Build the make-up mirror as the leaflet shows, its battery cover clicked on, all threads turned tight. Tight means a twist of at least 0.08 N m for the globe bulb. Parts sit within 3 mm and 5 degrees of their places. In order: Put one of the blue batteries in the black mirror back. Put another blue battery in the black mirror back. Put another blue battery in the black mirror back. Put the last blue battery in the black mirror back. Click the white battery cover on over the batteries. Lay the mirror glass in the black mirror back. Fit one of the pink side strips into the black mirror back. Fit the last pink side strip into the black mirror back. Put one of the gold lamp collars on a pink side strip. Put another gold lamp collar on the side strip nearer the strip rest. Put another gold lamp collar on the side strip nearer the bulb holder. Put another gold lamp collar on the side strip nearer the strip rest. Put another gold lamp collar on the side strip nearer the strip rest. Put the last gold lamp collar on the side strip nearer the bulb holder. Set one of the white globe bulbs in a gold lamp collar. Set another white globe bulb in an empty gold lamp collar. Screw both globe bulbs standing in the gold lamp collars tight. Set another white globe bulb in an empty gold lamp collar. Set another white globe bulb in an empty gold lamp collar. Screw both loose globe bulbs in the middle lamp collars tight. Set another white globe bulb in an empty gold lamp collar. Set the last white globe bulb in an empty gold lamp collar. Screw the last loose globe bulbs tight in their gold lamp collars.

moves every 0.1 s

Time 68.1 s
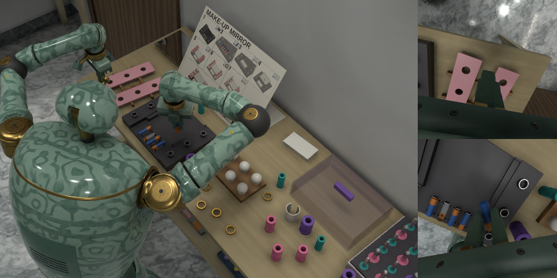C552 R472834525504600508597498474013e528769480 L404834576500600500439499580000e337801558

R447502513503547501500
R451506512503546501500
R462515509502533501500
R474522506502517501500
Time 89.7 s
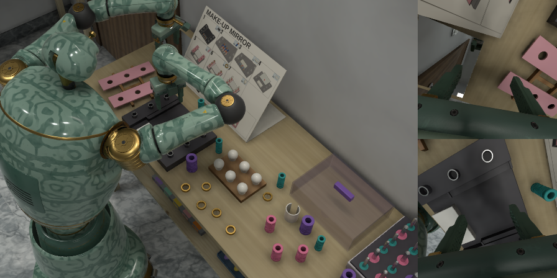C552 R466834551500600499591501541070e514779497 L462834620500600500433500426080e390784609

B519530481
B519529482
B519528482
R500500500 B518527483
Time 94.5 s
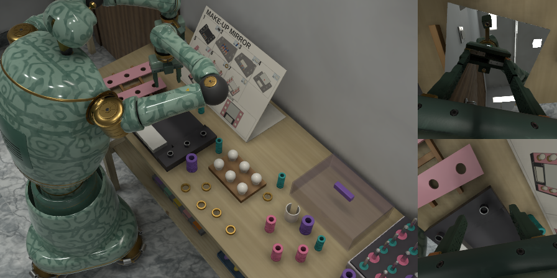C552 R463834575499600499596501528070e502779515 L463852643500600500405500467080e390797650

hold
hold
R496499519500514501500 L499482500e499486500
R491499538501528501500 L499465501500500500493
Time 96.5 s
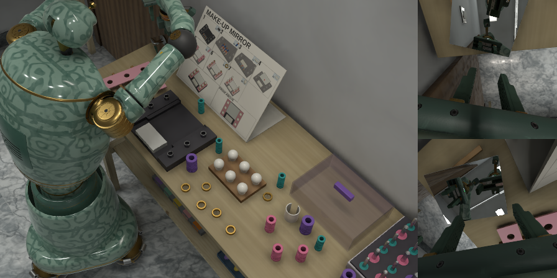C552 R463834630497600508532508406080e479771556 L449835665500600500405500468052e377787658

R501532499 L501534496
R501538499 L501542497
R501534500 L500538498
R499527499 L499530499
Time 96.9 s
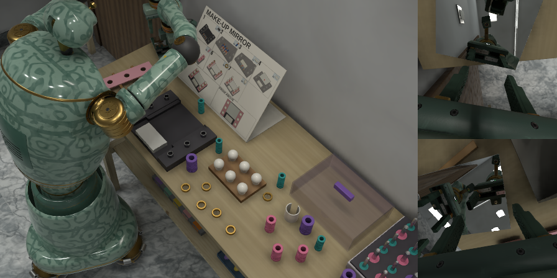C552 R464849630497600508532509406080e481778557 L450851664500600500405500467060e377796658

R499520499 L499524499e500510500
R499515500 L500518500
R500511500 L500513500
R500506499
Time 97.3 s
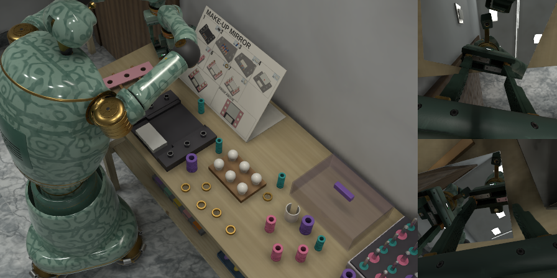C552 R463854630497600509532509406080e481782557 L450857665500600500405500468060e377800658

L499503499
hold
hold
R500500500 L499496499
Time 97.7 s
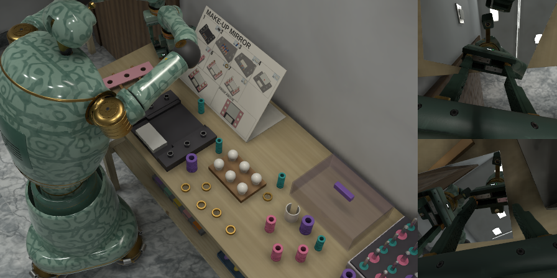C552 R463854630497600509532510406080e482782557 L450857665501600500405501468060e377800658

R500497500 L499491499
R500496500 L500488499
L500490500
R499498500
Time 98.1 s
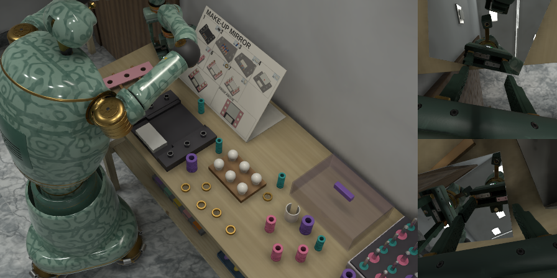C552 R463854630497600508532509406080e481782557 L450854664500600500405500467060e377798658

L500498499
R499499503 L500499497
R498499505 L501499494
R497499506 L501499493
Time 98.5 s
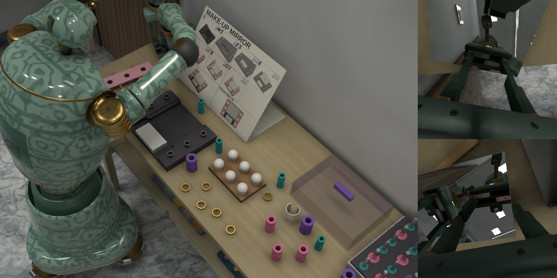C552 R463854632497600508532508406081e480782558 L450854664500600500405500467060e378798658

R497499506 L502500493
hold
hold
R496496505 L502497493
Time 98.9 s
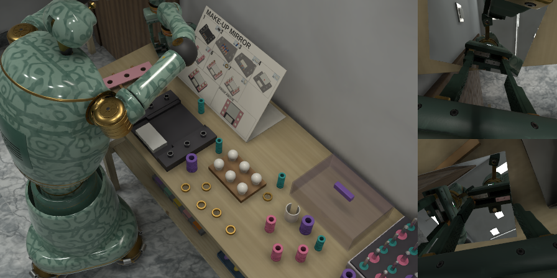C552 R463854632498600506533507406083e479783560 L450854664499600502406500467060e378798658

R496492505 L502493493
R496486504 L503488492
R497483504 L503485492
R497487504 L503488492
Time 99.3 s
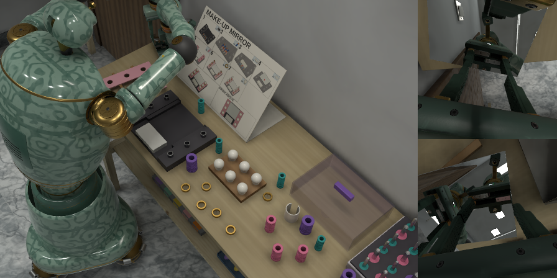C552 R463849632498600506533507406083e479781559 L450849664499600502406500467060e378795658

hold
hold
hold
R496490504 L503491492
R496482503 L502483492
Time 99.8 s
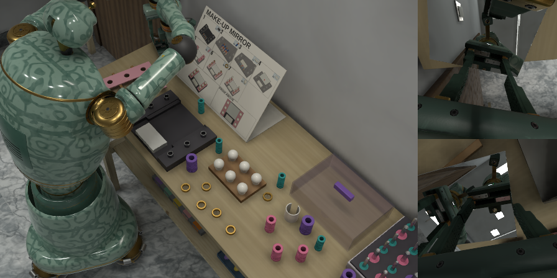C552 R463848632498600506533507406083e478780559 L450848664499600502406500467060e378794658

R494475502503500501507 L500475490
R491472499 L497472488
R488473496 L493474484
R485477494502499501500 L489479482497499499500
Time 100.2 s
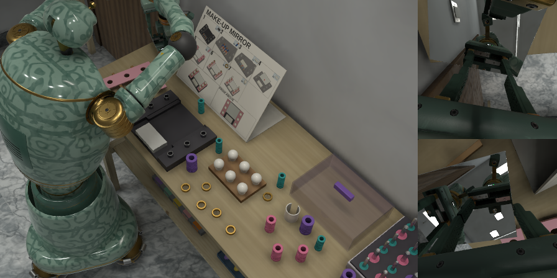C552 R461839631498600507533507406083e478774557 L448838662499600502406500467060e376789659

R483484493502497501500 L486485480497498499500
R482489492502496501500 L486490479497498499500
R482493492502497502500 L485494479498498499500
R482495491502497502500 L485496478497497499500
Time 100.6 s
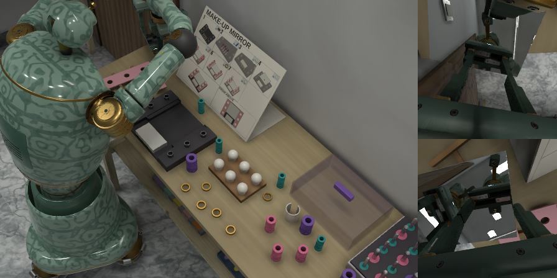C552 R455834626498600507537507407083e479769554 L441834657499600503407500463060e369785661

R482496490502497501500 L485497477497497499500
R482497489502497501500 L486498476497497499500
R484498486502497502500 L487498473497497499500
R487498483503496502500 L489498470497497499500
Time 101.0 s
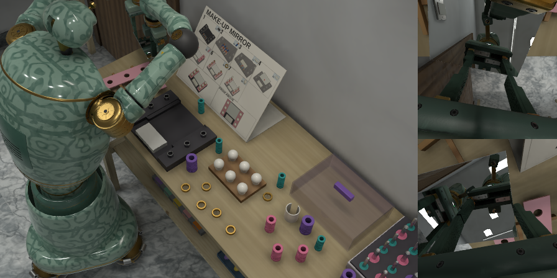C552 R450834620498600506541506409084e480767551 L434834650499600503409500459060e364783662

R491497480502496502500e509493485 L493498467497496499500e496498501
R496497478502496502500e510493483 L498498465497496499500e502493498
R501498477502496502500 L504498464497496499500
R506498477502496502500 L509498464498496499500
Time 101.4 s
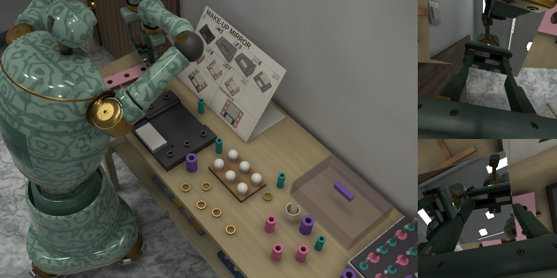C552 R450834610498600507547507412084e485764544 L432834639499600502411500454060e364780661

R507498480502496502500 L511498467498496499500
R506498486502497502500 L510498474497497498500
R501497494 L507498483
L504499489
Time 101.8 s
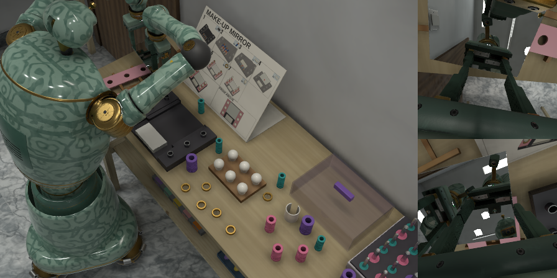C552 R454834603497600507550507414084e489764537 L435834631498600502413499450060e369778659

hold
hold
hold
B498497501
B494491502
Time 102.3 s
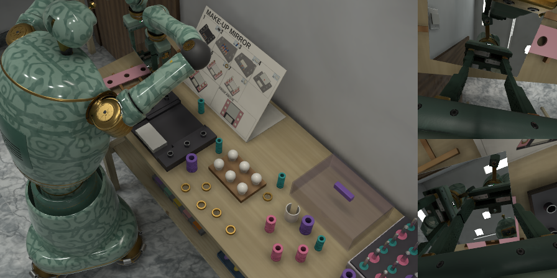C552 R454834602497600506550507414084e489764537 L435834631498600502413499450060e369778659

B489484503
B484477505
B479471507
B475466508
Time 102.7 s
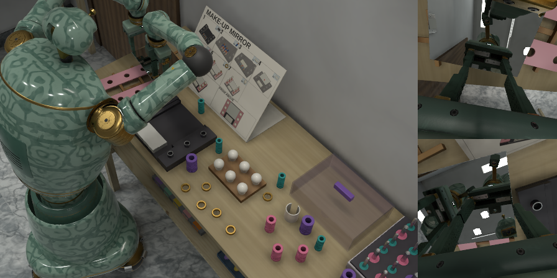C552 R455834593497600506552507415084e491764528 L435834621498600502414499449060e369778648

B472461509
B470457509
L503498493 B468453510
B466451511
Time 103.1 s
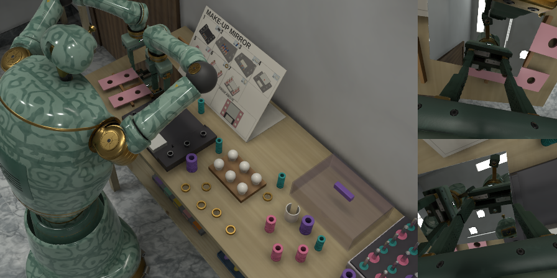C552 R456834574497600506554507416084e495764510 L436834602498600502416499446060e370778628

B465449512
B464449512
B464449511
B464450511
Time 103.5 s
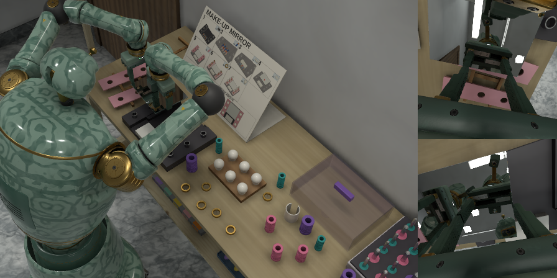C552 R459834552497600506557507418084e499764489 L438834579498600502417499444060e371778602

B467452511
B469456510
B471459509
B475464508
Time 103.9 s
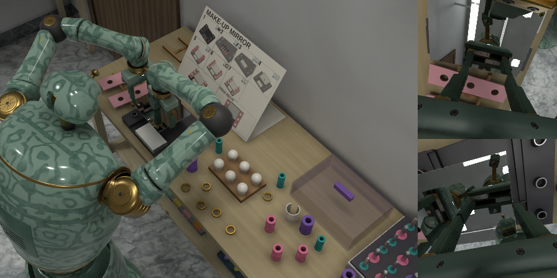C552 R462834532496600506559507420084e504764471 L441834558498600502419499441060e372778580

B479470507
B482476506
B487482504
B492488502
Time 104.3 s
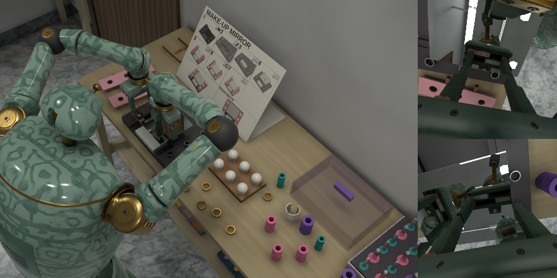C552 R464834522496600506560507420084e507764460 L442834548498600502420499440060e373778567

hold
hold
hold
hold
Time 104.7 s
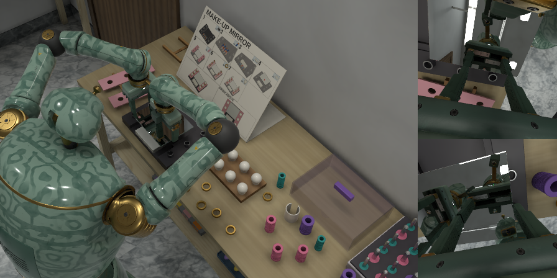C552 R464834520496600506560507421084e508764459 L442834546498600502420499440060e374778566

R496498503502500502500
R495498503
hold
hold
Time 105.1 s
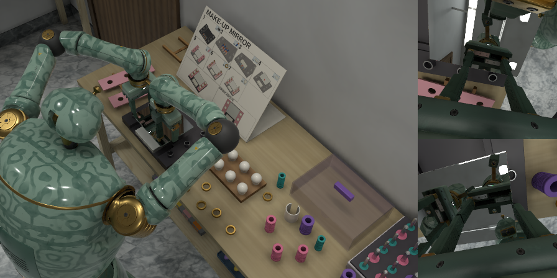C552 R464834520496600506560507421084e508764459 L442834546498600502420499440060e374778566

hold
R499498508 L507498498
R503498513 L511499504
R506499518 L515500508
R508500520 L516501511
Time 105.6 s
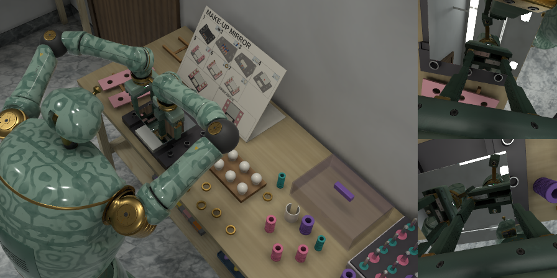C552 R467834523496600506561507421084e508766460 L445834549498600501420499440060e375779566

R508502521 L517503512
R508505520 L517506511
R507511518 L515511509
R504514515 L512514505
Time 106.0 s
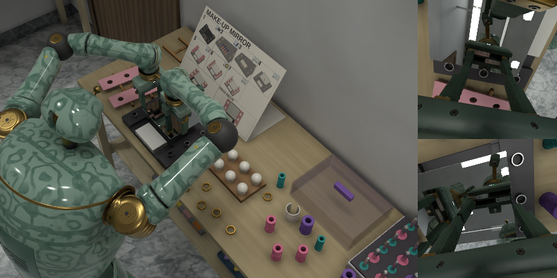C552 R472837530496600505561507421083e507770464 L450837556498600501420499440060e379783565

R500515510 L509515500
R497512506 L506513497
R496507504 L504508494
hold
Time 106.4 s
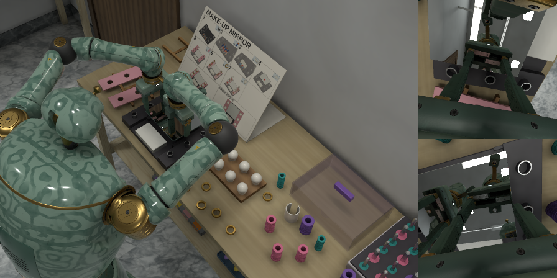C552 R474843532496600506560507421083e508774465 L452843558498600501420499440060e380787566

hold
hold
R494505505501500505500 L503503496498500502500
R494511506501500508500 L503508497497500505500
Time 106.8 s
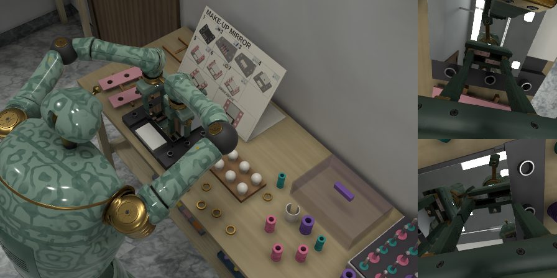C552 R474845532494600505560508421083e508775466 L451844558495600501420497440060e381787565

R495513505501500508500 L504511496
R495509504 L504509495498500500500
L503504494498500499500
hold
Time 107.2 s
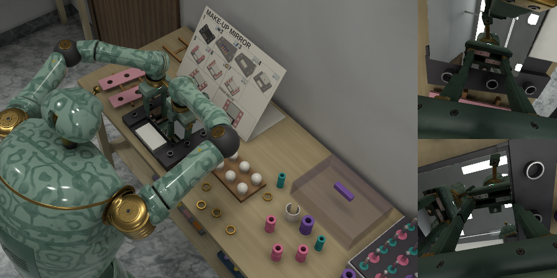C552 R474849533489599504560510421083e509779466 L452848559491600500420493440060e384788565

R497498501 L505499491
R498498500 L506498490
R497498500 L506498491
hold
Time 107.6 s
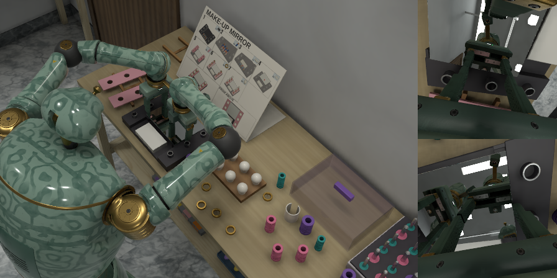C552 R474849532489599505560510421083e510779465 L452848558491600501421493440060e385788564

R495499503501501501500 L504501493497500497500
R494499503499501500500 L503503494496500496500
L503503494
R495498503501500501500 L504500494497500497500
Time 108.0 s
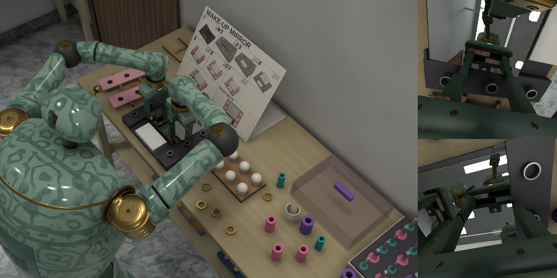C552 R474849532491600502560507420083e508779467 L452849558493600499420494440060e383790565

R497498504 L506498495
R498498506 L507499496
L506499496
R496498504
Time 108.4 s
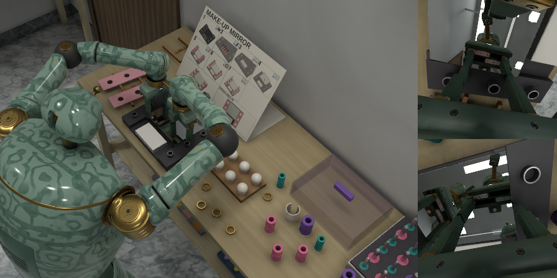C552 R475849533491600502560507420083e508779467 L453849558494600498421494440060e384790565

R497498502 L503498496
R498498501 L502498498
hold
R498498500 L501499499
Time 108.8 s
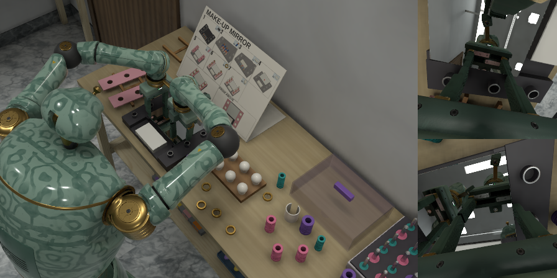C552 R475849533490599503560508420082e509779466 L453849558494600497420494440060e384790565

R499498500
L501498499499500499500
R500499498 L500498500
R501497497 L499497502
